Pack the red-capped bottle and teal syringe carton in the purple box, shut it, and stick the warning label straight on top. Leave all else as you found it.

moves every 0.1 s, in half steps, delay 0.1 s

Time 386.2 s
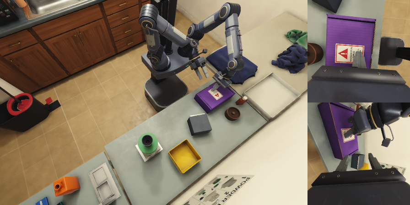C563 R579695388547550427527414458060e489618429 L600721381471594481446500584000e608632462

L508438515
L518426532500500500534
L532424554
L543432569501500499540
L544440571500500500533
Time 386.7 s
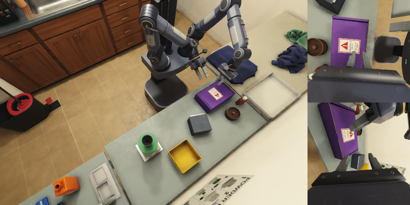C563 R579695388547550427527414458060e489618429 L606704390472594481445501584034e609626475

L541446565500500500526
L532458552
L521472535
L510486518
hold
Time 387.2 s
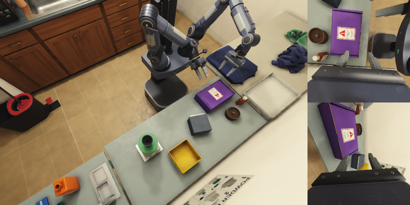C563 R579695388547550427527414458060e489618429 L613695402471594481445500584060e610622487

hold
hold
hold
hold
hold
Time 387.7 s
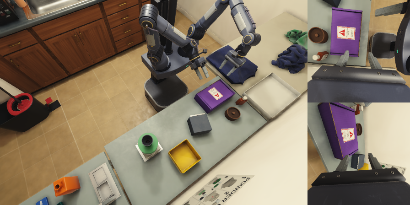C563 R579695388547550427527414458060e489618429 L613695402471594481445500584060e610622487

hold
hold
hold
hold
hold
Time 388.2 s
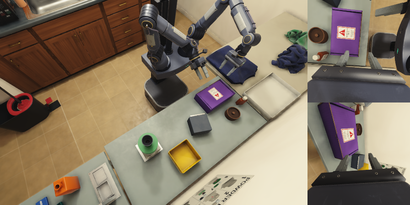C563 R579695388547550427527414458060e489618429 L613695402471594481445500584060e610622486

done
